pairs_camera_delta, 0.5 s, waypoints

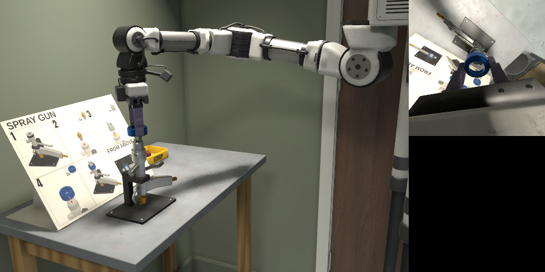R -172 -18 1062, 3 96 26, 35 23 -91, 49. Base. Camera 1284, -3 -96 -26

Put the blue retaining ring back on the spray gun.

position x=+0 y=+31 z=+8 rotation rx=-0.2 ry=-7.1 rz=-1.9 grip=-10 | base forward=+0 left=+0 turn_left=+0.0
